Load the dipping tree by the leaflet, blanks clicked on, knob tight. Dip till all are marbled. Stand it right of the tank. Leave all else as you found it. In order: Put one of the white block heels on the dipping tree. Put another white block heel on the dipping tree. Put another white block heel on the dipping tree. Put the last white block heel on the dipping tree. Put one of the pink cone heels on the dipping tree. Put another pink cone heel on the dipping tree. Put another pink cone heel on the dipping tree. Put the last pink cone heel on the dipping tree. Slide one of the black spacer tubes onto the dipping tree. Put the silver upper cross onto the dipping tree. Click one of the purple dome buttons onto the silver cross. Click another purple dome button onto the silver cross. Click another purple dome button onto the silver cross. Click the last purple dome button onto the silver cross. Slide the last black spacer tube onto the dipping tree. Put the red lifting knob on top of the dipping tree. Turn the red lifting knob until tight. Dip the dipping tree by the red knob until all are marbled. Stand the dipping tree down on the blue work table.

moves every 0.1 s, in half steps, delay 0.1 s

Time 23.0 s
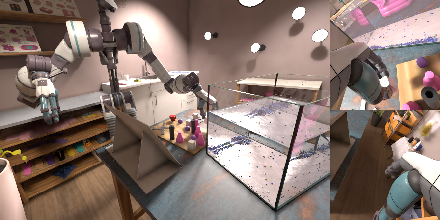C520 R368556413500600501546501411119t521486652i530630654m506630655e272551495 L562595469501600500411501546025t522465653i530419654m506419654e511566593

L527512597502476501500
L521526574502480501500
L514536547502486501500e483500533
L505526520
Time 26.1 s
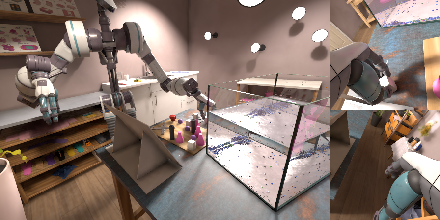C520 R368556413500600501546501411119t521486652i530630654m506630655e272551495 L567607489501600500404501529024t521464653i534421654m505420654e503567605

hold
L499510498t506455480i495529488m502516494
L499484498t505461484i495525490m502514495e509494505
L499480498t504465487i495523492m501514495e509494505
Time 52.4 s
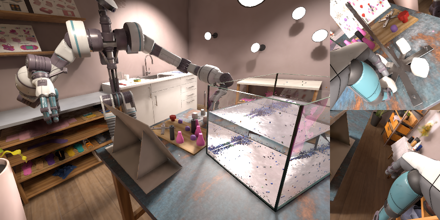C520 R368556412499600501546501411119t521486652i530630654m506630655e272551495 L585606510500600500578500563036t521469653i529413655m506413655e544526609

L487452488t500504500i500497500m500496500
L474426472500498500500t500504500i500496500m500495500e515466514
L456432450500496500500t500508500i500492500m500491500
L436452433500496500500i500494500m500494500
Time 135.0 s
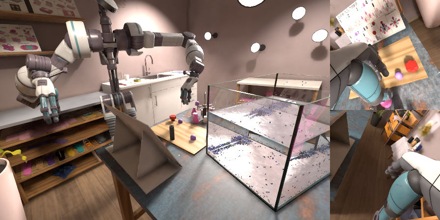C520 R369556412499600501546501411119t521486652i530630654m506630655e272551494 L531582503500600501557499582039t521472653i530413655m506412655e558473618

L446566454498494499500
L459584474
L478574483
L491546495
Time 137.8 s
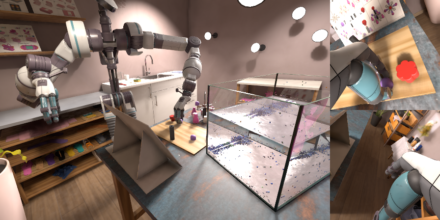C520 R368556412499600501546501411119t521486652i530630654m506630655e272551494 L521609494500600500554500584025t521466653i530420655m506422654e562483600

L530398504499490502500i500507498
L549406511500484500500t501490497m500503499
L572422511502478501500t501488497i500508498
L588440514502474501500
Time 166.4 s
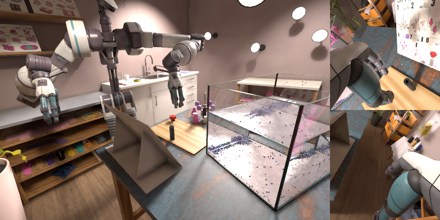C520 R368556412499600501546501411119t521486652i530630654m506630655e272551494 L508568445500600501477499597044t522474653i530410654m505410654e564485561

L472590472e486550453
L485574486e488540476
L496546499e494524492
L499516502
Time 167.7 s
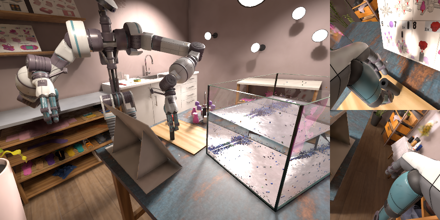C520 R368556412499600501546501411119t521486652i530630654m506630655e272551494 L503596439499600500478500598039t522471653i530412654m505413654e560499553

Lt500497500i500504500m500505500
Lt500497500i500504500m500505500
Lt500497500i500504500m500505500
Lt500497500i500504500m500505500
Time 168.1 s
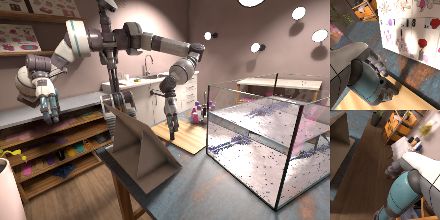C520 R368556412499600501546501411119t521486652i530630654m506630655e272551495 L503597439500600499478501598030t522468653i530417654m505419654e560500553

Lt500497500i500504500m500505500
Lt499497500i500504500m500505500
Lt499496500i500504500m500505500
Lt500496500i500504500m500502500
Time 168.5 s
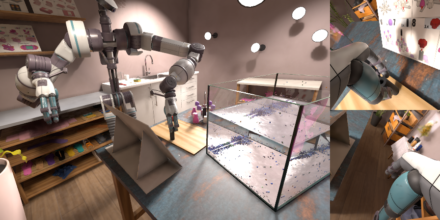C520 R368556412499600501546501411119t521486652i530630654m506630655e272551495 L503597439500600499478500598021t522465653i530422654m505424655e560500553

Lt500501500i500504500m501500500
Li500504500
Lt500496499i500501500m500503499
Lt501488497i500503498m500505498
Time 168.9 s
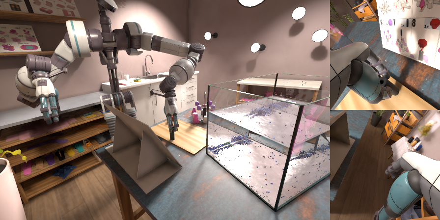C520 R368556412499600501546501411119t521486652i530630654m506630655e272551495 L503597439500600499478500598020t521466653i530426655m506425655e560500553

L500492500t501484496i500505498m500505498e504490495
L502452501t501486497i500506498e510468503
L505410504i500507498m500505498e515450514
L511386511t501487497m500506498
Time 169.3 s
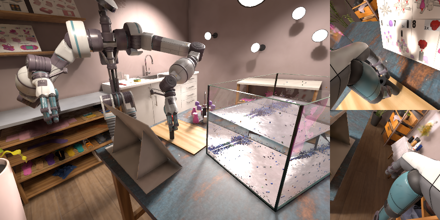C520 R368556412499600501546501411119t521486652i530630654m506630655e272551494 L503590439500600499478501598017t522462653i530425654m506425655e562494555

L518392526502502501500t501485496i500509497m500507497
L532396536t501484495i499510497
L542402545m501507497e515440573
L552414554e512442586
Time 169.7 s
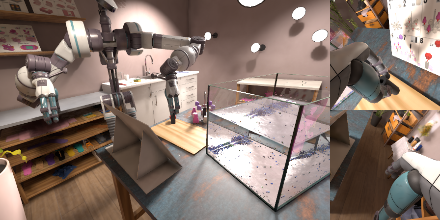C520 R368556412500600501546501411119t521486652i530630654m506630655e272551495 L508568445500600499479501598015t522461653i530425654m505426654e565482567

L558422561502502501500i500511496
L564432569
L567442572500502500500
L573450576500502500500
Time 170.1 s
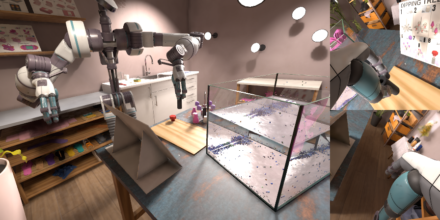C520 R368556412500600501546501411119t521486652i530630654m506630655e272551495 L521552458500600499480501598015t522461653i530426654m506426654e565474589

L574456578
L574462578502502501500
L574468578
L575474581502502501500
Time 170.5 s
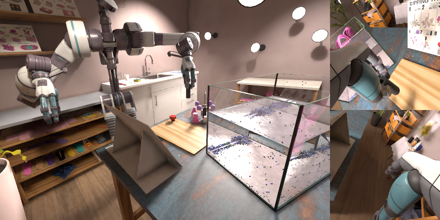C520 R368556412500600501546501411119t521486652i530630654m506630655e272551495 L536543475500600499482501598015t522462653i531426654m506426654e559469614

L577476583500502500500
L577480583500502500500
L577484581e456496585
L579488582502502501500
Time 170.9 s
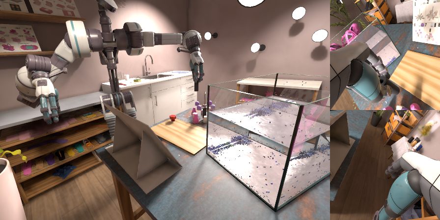C520 R368556412500600501546501411119t521486652i530630654m506630655e272551495 L552538492500600499483501599015t522462653i531426654m506426654e550467634

L576492579
L561506566502502501500
L544512545
L525524523
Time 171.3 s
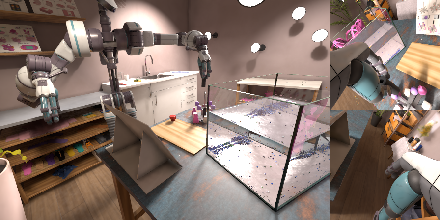C520 R368556413500600501546501411119t521486652i530630654m506630655e272551495 L566538508499600499485501599015t522462653i531426654m506426654e543466644

L509530507
L500522500
L498508499
hold
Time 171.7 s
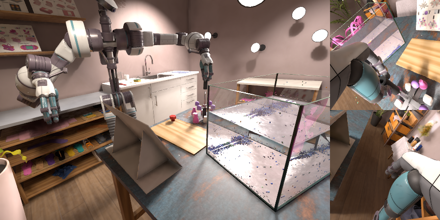C520 R368556412499600501546501411119t521486652i530630654m506630655e272551495 L568542510499600500485500599015t522462653i531426654m506426654e543466644

hold
hold
hold
hold
L501498498
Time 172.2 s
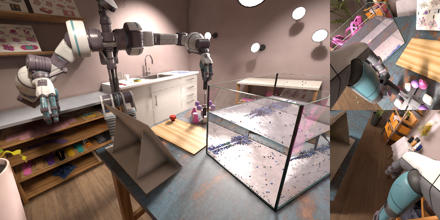C520 R368556412499600501546501411119t521486652i530630654m506630655e272551495 L568543510499600500485500599015t522462653i531426654m506426654e543466644

hold
hold
hold
L497506503497500497500
L494514507495500496500
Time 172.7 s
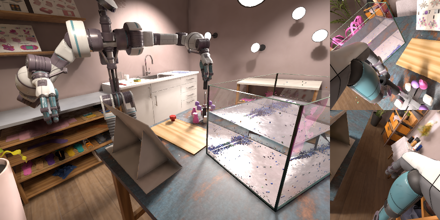C520 R368556412499600501546501411119t521486652i530630654m506630655e272551495 L568542509500600500485500599015t522462653i531426654m506426654e543466645

L496518507
L499518504
L500518500
L501518498
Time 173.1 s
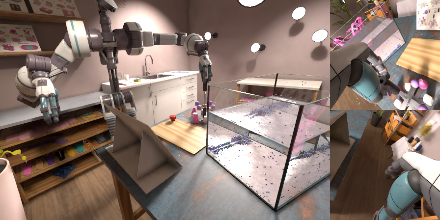C520 R368556412499600501546501411119t521486652i530630654m506630655e272551495 L568546510501600498485503599015t522462653i531426654m506426654e542466645

hold
L500504500
hold
hold
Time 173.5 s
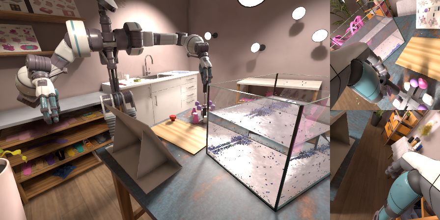C520 R368556412499600501546501411119t521486652i530630654m506630655e272551495 L568548510501600498485502599015t522462653i531426654m506426654e543466645

L499504512490500497500e480508526
L497508520480500497500e469502539
L497510518484500498500e475502532
L498510508e494498507
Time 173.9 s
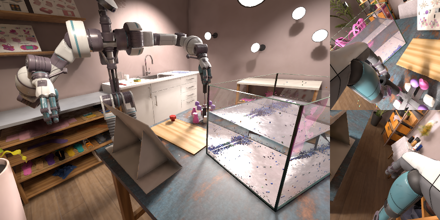C520 R368556412500600501546501411119t521486652i530630654m506630655e272551494 L567549512503599489485511598015t522462653i531426654m506426654e538466650

L499514496504500501500e509500488
L503512488508500500500e516500479
L503508490508500500500e512502485
hold
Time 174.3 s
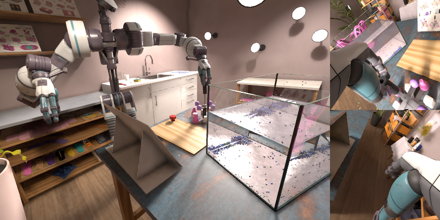C520 R368556412499600501546501411119t521486652i530630654m506630655e272551495 L567552511503600492485509598015t522462653i531426654m506426654e541466647

hold
hold
hold
hold
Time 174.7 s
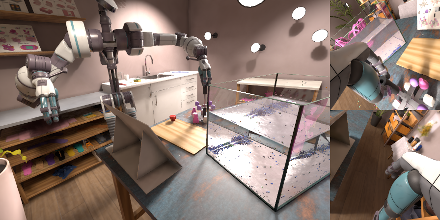C520 R368556412499600501546501411119t521486652i530630654m506630655e272551494 L567551512503600492485508598015t522462653i531426654m506426654e540466647

L502512492508500502500
L503526488515500504500
L501544490514500504500
L502556494
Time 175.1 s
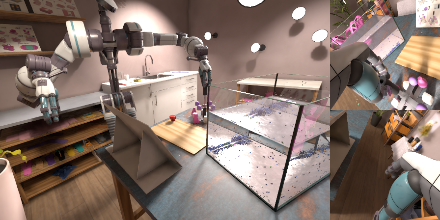C520 R368556412499600501546501411119t521486652i530630654m506630655e272551494 L568555510501600499485501599015t522462653i531426654m506426654e545467642

L500562500
L499560502t501487497i499507498m500505499
L499548502t500496499i500503499m500502499
L500536500t500501500i500499500m500500499
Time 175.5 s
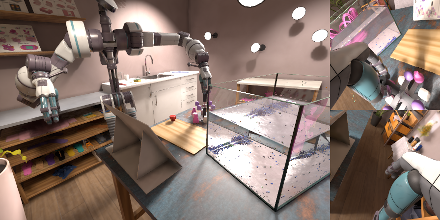C520 R368556412499600501546501411119t521486652i530630654m506630655e272551494 L568568510500600500485500599016t522462653i530426654m505426655e548467638

L500518500m500499500
Lt500501500i500499500m500499500
Li500499500m500498500
Lt500503500i500497500m500497500
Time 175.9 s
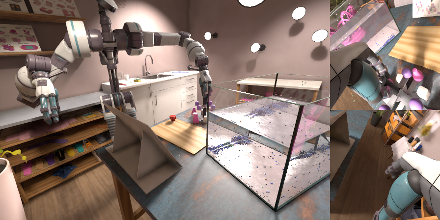C520 R368556412499600501546501411119t521486652i530630654m506630655e272551494 L568571510501600500485500599019t522464653i531424654m505425655e548467637

Lt500507500i500492500m501490500
L501496498t500508500i499488500m501487500
L500464500t500505500i499492500m500491500
L492436500500502500500t500499500i499499500m500499500e482502528
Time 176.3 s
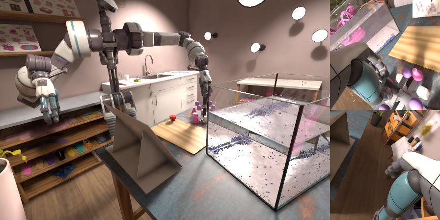C520 R368556412499600501546501411119t521486652i530630654m506630655e272551494 L568570510500600500485500599036t522471653i530414654m506414654e547467638

L457446497500510500500t500501500i500499500m500499500e485502523
L419480492500520500500t500505500i500495500m500496500
L397504488500524500500t500509500i500491500m500492500
L393518489499524502500t500511500i500490500m500490500
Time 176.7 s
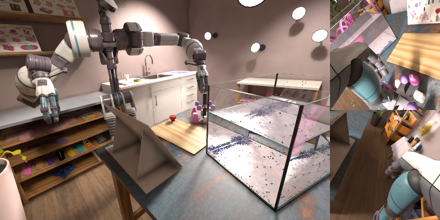C520 R368556413500600501546501411119t521486652i530630654m506630655e272551495 L557562509501600500494500600042t522473653i530411654m506410654e546467640

L395522490499522502500
L395526490499522502500t500504500
L396534492499522502500
L399542491499522502500
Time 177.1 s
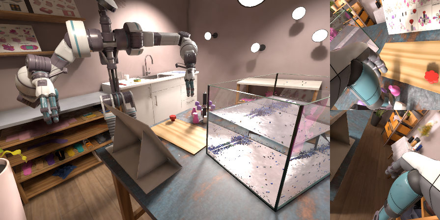C520 R368556412499600501546501411119t521486652i530630654m506630655e272551494 L534567507501600500511500599060t521482653i530402654m506402654e549467636

L407552491500522500500
L413562491500520500500
L425576492499518502500
L441586494499514502500
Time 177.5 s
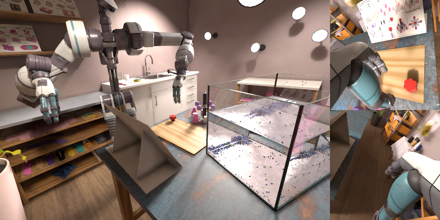C520 R368556412499600501546501411119t521486652i530630654m506630655e272551494 L515579505501600500526500597060t521482653i530402654m506402654e555472624

L461586498500510500500
L480574499
L492544500499502502500e511512468
hold
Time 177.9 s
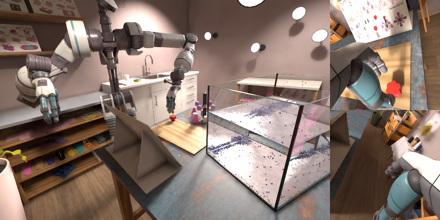C520 R368556412499600501546501411119t521486652i530630654m506630655e272551494 L507596505500600500531500595060t521482653i530402654m506402654e559477613

L500498500500500500500
L499500502
hold
L501506498
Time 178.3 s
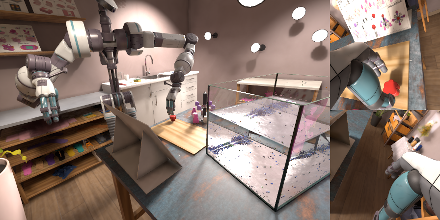C520 R368556412499600501546501411119t521486652i530630654m506630655e272551494 L507596505500600500532500595060t521482653i530402654m506402654e559477612

L502532501
L501556502500498500500t500497500i500501500m500502500
L501552502t500494500i500505500m500505500
L500530500t500494500
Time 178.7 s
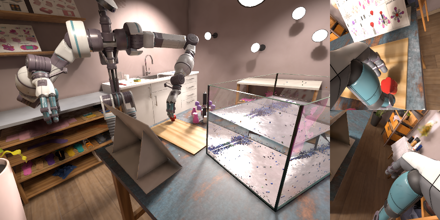C520 R368556412499600501546501411119t521486652i530630654m506630655e272551494 L507604505500600500531500595058t522481653i530403654m506403654e560481608

L502512501i500504500m500505500
Lt500496500i500504500m500505500
Li500504500m500505500
Lt500497500i500504500m500505500
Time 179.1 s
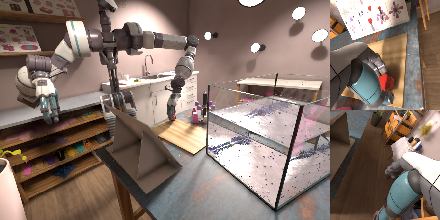C520 R368556412499600501546501411119t521486652i530630654m506630655e272551494 L508606505500600500531500595046t522475653i530409654m506409654e560481607

Lt500501500i500504500m500505500
Li500500501m500499500
Lt501482496i500509498m500505498
Lt503462489i500520494m500511496
Lt505450481i500531489m501517494
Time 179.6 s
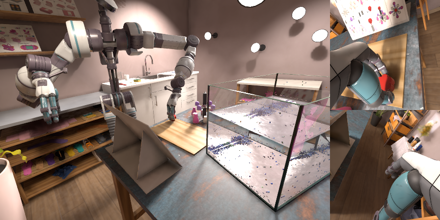C520 R368556412499600501546501411119t521486652i530630654m506630655e272551494 L508606505500600500531500595041t522473653i530412654m506412654e560481607

Lt505453482m501517494
Lt505453481i499532489m501519494
Lt505455483i498530490m500518494
Lt504461487i498526492m500516495
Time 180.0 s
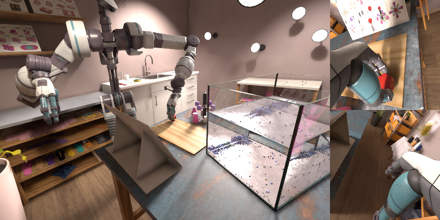C520 R368556412499600501546501411119t521486652i530630654m506630655e272551494 L508606505500600500531500595038t522471653i532413654m506412654e560481607

L500492500t503466490i498523494m500514496
L502454501
L504412501
L510390501500496500500t504463488i499524493
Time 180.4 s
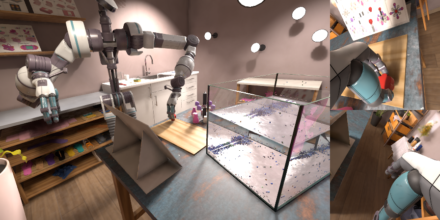C520 R368556412499600501546501411119t521486652i530630654m506630655e272551494 L508600505500600500531500595039t522472653i530413654m505413654e559477613

L516390502500490500500t504458485i499527491m501515495
L528396504500484500500t505454482i499530490m501517494
L541400503502478501500t505452481i499531489m501518494
L553406504502474501500
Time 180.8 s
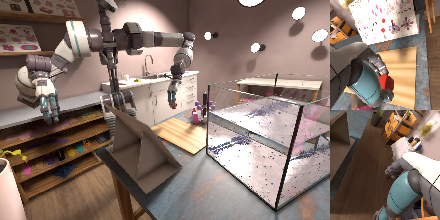C520 R368556412500600501546501411119t521486652i530630654m506630655e272551495 L513577506500600499522500597038t522472653i531413654m505413654e553470628

L563412503500470500500e464488563
L573422506500466500500
L579432507500462500500
L583446508500462500500
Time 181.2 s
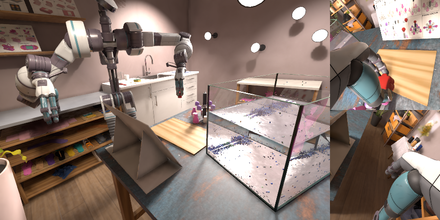C520 R368556412500600501546501411119t521486652i530630654m506630655e272551494 L526559507500600500499500600038t522471653i531413654m505413654e546468640

L583456506500462500500
L583464506501462498500
L583468506501462498500e490504514
L581474506501462498500e495510505
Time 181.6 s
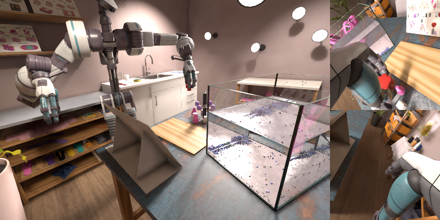C520 R368556412500600501546501411119t521486652i530630654m506630655e272551494 L544550508500600500471500596038t522471653i531413654m505413654e542467645

L579480505501464498500
L578488505501464498500
L573492506501464498500
L555504505501472498500
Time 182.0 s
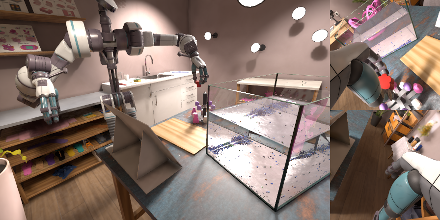C520 R368556412499600501546501411119t521486652i530630654m506630655e272551495 L561546509500600500447500585038t522471653i531413654m505413654e543468645

L537514502501480498500
L516526500
L506530500t504457484i498528491m501516494
L500522500t503464488i498524493m501514495
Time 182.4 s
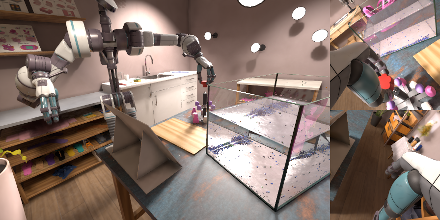C520 R368556412499600501546501411119t521486652i530630654m506630655e272551494 L568549510500600500437500577038t522471653i531413654m505413654e544468643

L498508499500500500500t503466489i499522493m501513495
hold
hold
hold
hold
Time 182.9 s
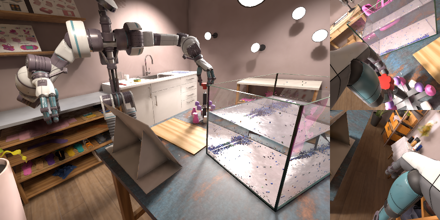C520 R368556412499600501546501411119t521486652i530630654m506630655e272551494 L567551510500600500437500577039t522472653i530413654m505413654e544468642

L500510500
L500520500
L500520500
L502516499
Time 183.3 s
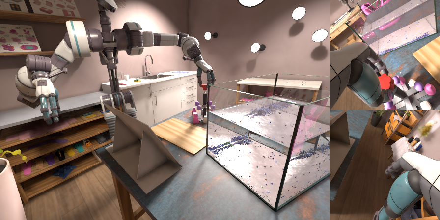C520 R368556412499600501546501411119t521486652i530630654m506630655e272551494 L567554510500600500437500577039t522472653i530413654m505413654e545468641

L502516499
L500518500
Lt503461486i499525492m501515495
L500504500t503461487
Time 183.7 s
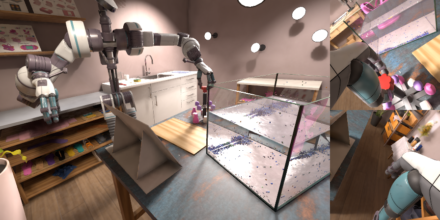C520 R368556412499600501546501411119t521486652i530630654m506630655e272551495 L568557510500600500437500577039t522472653i530413654m505413654e546468640

Lt503465489i499522494m501513496
hold
hold
hold
L499500502500524500500e493502511
